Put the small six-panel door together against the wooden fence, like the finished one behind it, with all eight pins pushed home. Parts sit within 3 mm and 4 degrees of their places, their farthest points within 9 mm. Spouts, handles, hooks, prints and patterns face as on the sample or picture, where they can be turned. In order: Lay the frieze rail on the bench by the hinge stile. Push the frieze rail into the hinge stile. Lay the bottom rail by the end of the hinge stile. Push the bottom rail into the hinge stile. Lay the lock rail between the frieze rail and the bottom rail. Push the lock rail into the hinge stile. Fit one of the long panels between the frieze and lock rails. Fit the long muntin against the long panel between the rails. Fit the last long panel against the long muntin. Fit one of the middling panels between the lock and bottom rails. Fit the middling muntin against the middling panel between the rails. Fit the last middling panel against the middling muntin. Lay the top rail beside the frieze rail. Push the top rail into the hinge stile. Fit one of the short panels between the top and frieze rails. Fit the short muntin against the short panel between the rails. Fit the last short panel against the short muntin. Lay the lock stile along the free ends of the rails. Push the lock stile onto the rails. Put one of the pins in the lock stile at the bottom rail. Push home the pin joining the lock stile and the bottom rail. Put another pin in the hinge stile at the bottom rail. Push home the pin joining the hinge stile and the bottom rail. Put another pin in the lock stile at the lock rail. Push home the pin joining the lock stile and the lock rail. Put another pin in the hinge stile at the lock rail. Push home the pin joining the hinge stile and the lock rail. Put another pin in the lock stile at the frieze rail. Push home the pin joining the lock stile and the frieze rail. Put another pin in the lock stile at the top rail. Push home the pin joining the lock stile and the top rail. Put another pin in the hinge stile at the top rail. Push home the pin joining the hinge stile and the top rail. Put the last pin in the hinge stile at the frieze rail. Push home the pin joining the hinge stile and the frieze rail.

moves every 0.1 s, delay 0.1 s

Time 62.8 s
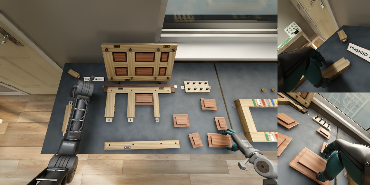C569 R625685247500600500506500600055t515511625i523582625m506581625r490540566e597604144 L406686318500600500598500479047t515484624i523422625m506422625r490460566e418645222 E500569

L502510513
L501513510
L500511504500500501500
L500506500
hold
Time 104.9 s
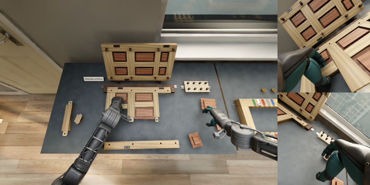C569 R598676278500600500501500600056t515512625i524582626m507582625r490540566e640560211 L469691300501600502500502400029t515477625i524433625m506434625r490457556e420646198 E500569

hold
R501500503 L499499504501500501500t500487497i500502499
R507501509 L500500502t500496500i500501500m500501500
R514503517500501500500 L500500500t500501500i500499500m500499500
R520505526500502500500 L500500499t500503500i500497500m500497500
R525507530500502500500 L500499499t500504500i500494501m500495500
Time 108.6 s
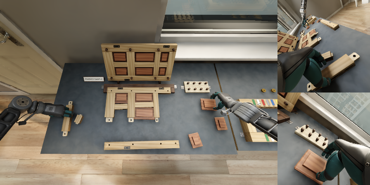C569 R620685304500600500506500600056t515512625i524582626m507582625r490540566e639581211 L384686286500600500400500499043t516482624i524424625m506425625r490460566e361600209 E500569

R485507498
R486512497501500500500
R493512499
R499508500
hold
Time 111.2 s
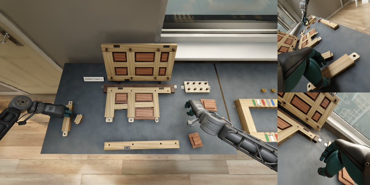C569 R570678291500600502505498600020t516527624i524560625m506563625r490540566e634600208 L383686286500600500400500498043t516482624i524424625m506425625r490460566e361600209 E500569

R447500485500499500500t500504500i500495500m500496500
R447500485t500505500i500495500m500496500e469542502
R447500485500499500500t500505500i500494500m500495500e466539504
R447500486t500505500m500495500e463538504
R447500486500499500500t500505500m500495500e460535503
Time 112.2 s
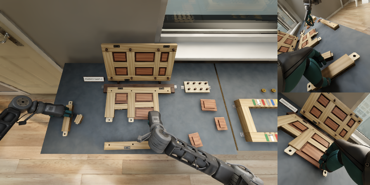C569 R513678275501600502502498600000t515540625i524550626m506551625r490540566e594640210 L383686286500600500400500498043t516482624i524424625m506425625r490460566e361600209 E500569

R448500486r500500497e454514503
R447500486500499501500t500504499i500498499m500498499r500500497e454511503
R447500485r500500497e454508502
R448501485500499500500e454506501
R451505486m500498500r500501498e457503501
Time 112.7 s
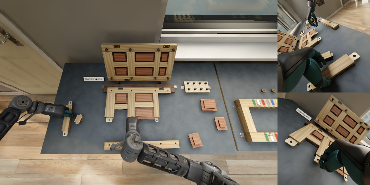C569 R485678268500600502501498600000t515541624i524550625m506550625r490540563e569648212 L383686286500600500400500498043t516482624i524424625m506425625r490460566e361600209 E500569

R466517490
R483527495
R496527498
R500521500
R500512500
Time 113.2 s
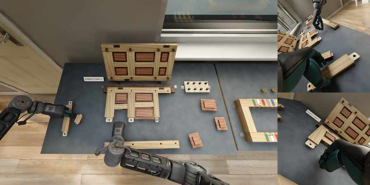C569 R469687264501600502501498600000t515541624i524550625m506550625r490541561e556648212 L383686286500600500400500498043t516482624i524424625m506425625r490460566e361600209 E500569

hold
hold
hold
R501487501t500501500i500501501m500501500
R505476502499500500500t500488501i501513502m500514501r500500502
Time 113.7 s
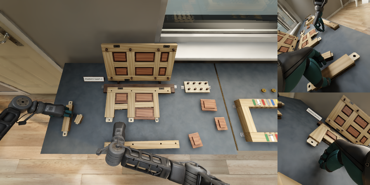C569 R469690264500600502501498600000t515541624i524550625m506550625r490541561e556648211 L383686286500600500400500498043t516482624i524424625m506425625r490460566e361600209 E500569

R520477506498500500500t500475501i501525501m501527501r500499504e516500504
R538485510t500473500i500526500m500528500r500499505e532499503
R550493513i499518499m500519499e543497501
R553498514500501500500i499510499m499508499e546494498
R553500514i499505499e547491497
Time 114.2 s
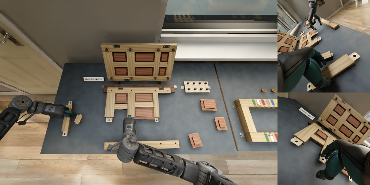C569 R486681268500600500501500600051t515513625i524579626m507581626r490540566e568648212 L384686286500600500400500498043t516482624i524424625m506425625r490460566e361600209 E500569

R553500514e547488497
R554501515t500499500e547485498
R554501515499501500500e546481497
R553500515e545478497
R553500514e545474497
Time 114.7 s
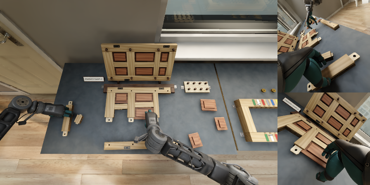C569 R515681276500600499502501600056t515511625i524582625m506582625r490540566e594641210 L383686286500600500400500498043t516482624i524424625m506425625r490460566e361601209 E500569

R554500514e544471497
R554500514500501499500e542467497
R554501515e539465497
R553501515500501500500e537462497
R554500514e535459498
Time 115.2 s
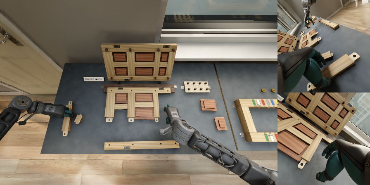C569 R544681283500600499503501600056t515511625i524582625m506582625r490540566e617624208 L383686286500600500400500498043t516482624i524424625m506425625r490460566e361600209 E500569

R554500514e531457499
R554501514500501500500e527456501
R554500515
R554500515500501500500
R554500514
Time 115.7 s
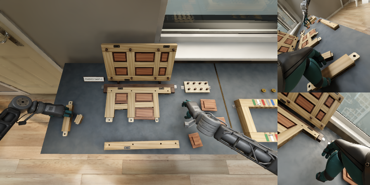C569 R573681291500600500504500600056t515511625i524582625m506582625r490540566e633601208 L383686286500600500400500498043t516482624i524424625m506425625r490460566e361600209 E500569

R554500514
R554500514500501500500
R554500515
R553501514
R549501513
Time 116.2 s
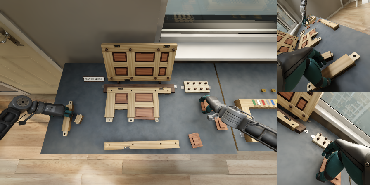C569 R602681298500600500505500600056t515511625i524582625m506582625r490540566e639582210 L383686286500600500400500498043t516482624i524424625m506425625r490460566e361600209 E500569

R543503512500501499500
R531507509
R518511504
R508508501
R502503501
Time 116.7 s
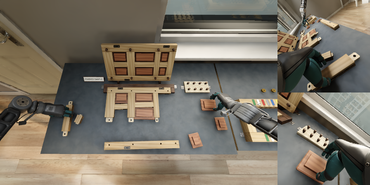C569 R619684302500600499506501600056t515511625i524582625m506582625r490540566e640579210 L383686286500600500400500498043t516482624i524424625m506425625r490460566e361600209 E500569

hold
hold
R493505499501500500500
R487510499502499500500
R488514499502499500500
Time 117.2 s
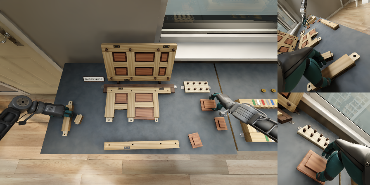C569 R618686302500600500505500600056t515511625i524582625m506582625r490540566e639581210 L384686286500600500400500498043t516482624i524424625m506425625r490460566e361600209 E500569

R494513499
R499508499
hold
hold
Rt500506500i500495500m500496500
R500503498
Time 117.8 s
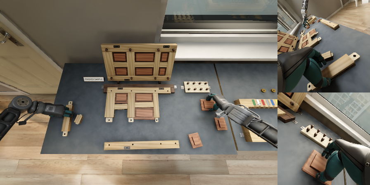C569 R615689303501600502505498600057t515510624i524582625m506581625r490540566e638586209 L383686286500600500400500498043t516482624i524424625m506425625r490460566e361601209 E500569

Rt500505500i500495500
R500501499t500505500i500495500m500496500
R500491499m500496500
R498479498t500505500i500495500m500496500
R487473496t500505500i500495500m500501500
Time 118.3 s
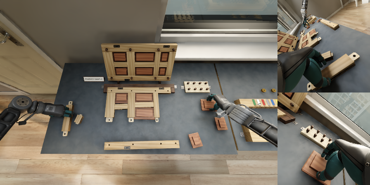C569 R615686302500600502505498600046t515514625i524576625m506575625r490540566e639585210 L383686286500600500400500498043t516482624i524424625m506425625r490460566e361600209 E500569

R473475493t500505500i500495500
R458485488t500505500i500495500
R450495486t500505500i500495500
R446500485500499501500t500505500i500495500
R446500485t500505500i500494500
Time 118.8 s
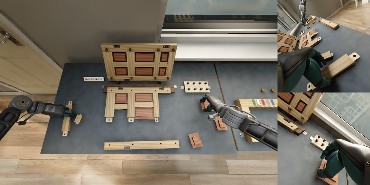C569 R596678297501600502504498600036t515521625i524568626m506577625r490540566e640579210 L383686286500600500400500498043t516482624i524424625m506425625r490460566e361600209 E500569

R447500486t500505500i500494500
R447500486t500505500i500494500
R447500486500499500500t500505500i500494500e484542498
R447500486t500505500i500494500e481543500
R447500486500499500500t500505500i500494500
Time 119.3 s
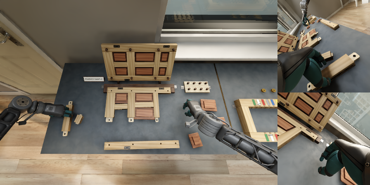C569 R568678290500600502503498600024t515529625i524559626m506577625r490540566e634599207 L383686286500600500400500498043t516482624i524424625m506425625r490460566e361600209 E500569

R446500485t500505500i500494500
R446499485t500505500i500494500
R447500485500499500500t500505499
R447500486t500505500
R447500486t500504500e460534504
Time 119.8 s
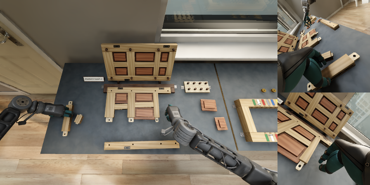C569 R539678282500600502502498600012t515537624i524551626m506577625r490540566e618623207 L383686286500600500400500498043t516482624i524424625m506425625r490460566e361600209 E500569

R447500485t500503500e459531505
R448500486500499500500t499504500e457528504
R448500485t500503499i499498499m500499500e455526503
R447500485t501508497i499495498m500495499r500500498e454522504
R447500486t500503500i500500499m500495501r500501500e453518504
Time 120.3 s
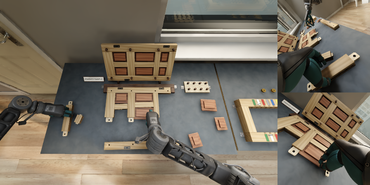C569 R510678274500600502502498600007t515541624i524550626m506576625r490540566e595640209 L383686286500600500400500498043t516482624i524424625m506425625r490460566e361600209 E500569

R447500486m500496501r500500501e453514503
R447500485500499500500m500496500r500500501e453511502
R448500485m500494500e454509502
R448501486m500494500e454506501
R451504487501499501500m500495500e458502500
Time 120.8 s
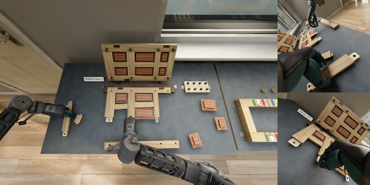C569 R482678267501600502501498600002t515543625i524552625m506568625r490540566e569648212 L383686286500600500400500498043t516482624i524424625m506425625r490460566e361600209 E500569

R466516490m500494500e473500499
R483528494m500495500e489500498
R495528498m500495500e498500498
R499520500m500494500e501500499
R500511500m500494500
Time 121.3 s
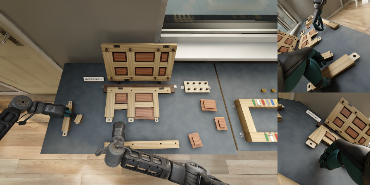C569 R469688264500600502500498600000t515543625i524552625m506559626r490540566e556648211 L384686286500600500400500498043t516482624i524424625m506425625r490460566e361600209 E500569

Rm500494500
Rm500494499
Rt501506498i499497499m500498498r500500499
R500498500t501508497i499496499m500498498r500500498
R501488501499500500500t501499499i500504501m500506500r500500499
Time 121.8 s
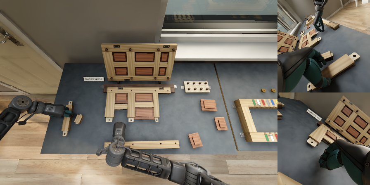C569 R469690264500600502500498600000t515544625i524552625m506553625r490540566e557648211 L383686286500600500400500498043t516482624i524424625m506425625r490460566e361600209 E500569

R505477502498500500500t500480501i501518501m500516501
R520477506t500469500i501527500m500521500r500500501
R538485510499501499500t500472500i500519499m500522500
R550493513i499514499m500515500r500500501e541498501
R553498514e547495501
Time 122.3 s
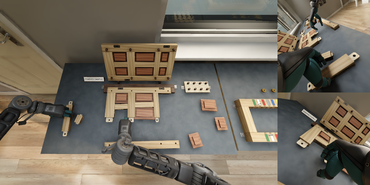C569 R480681266500600500501500600047t515515625i525576626m506578625r490540566e563648211 L383686286500600500400500498043t516482624i524424625m506425625r490460566e361600209 E500569

R553500515500501500500i499505500e548491499
R553501514e548488497
R554501514e547485497
R554500515500501500500e547482497
R553500515e545478497
